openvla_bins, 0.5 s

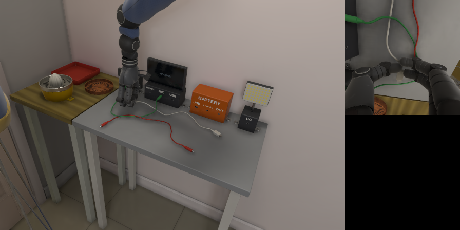R -180 -50 1056, -8 82 57, -31 52 -80, 0, tips 0 -13 159, 15 3 159, -15 13 161. Base. Camera 1415, 8 -82 -57

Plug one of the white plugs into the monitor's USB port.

152 125 97 126 176 160 0 128 130 127 128 126 127 128 127 127 128 128 128
